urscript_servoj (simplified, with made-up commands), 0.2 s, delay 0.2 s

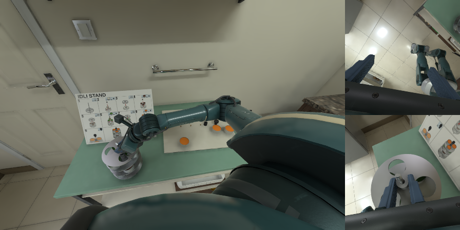R joints 61 41 -81 118 -134 50 30, 454 -18 171, 43 56 -71, 79 -62 0, 23. L joints 22 135 0 107 138 -99 12, 277 401 502, 0 0 -100, 0 -100 0, 110. Torso joints 422. Base. Head -34 41. Camera 99 -47 597, 62 -42 -66, -56 -83 0
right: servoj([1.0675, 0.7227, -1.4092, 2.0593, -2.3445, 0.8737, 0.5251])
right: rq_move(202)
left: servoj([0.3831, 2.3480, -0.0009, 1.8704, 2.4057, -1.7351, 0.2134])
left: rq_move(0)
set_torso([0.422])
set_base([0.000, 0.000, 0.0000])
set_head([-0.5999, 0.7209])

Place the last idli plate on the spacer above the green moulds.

right: servoj([1.0672, 0.7264, -1.4088, 2.0596, -2.3426, 0.8712, 0.5221])
right: rq_move(172)
set_head([-0.5984, 0.7207])
